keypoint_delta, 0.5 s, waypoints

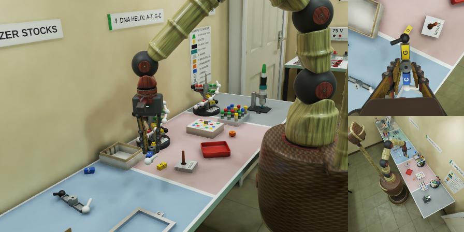R -101 461 945, -1 100 -1, 99 1 -12, 28. Base. Camera 603, -2 35 94, 100 5 0

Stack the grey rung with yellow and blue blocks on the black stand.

R598468635514501480488501524 B500500500
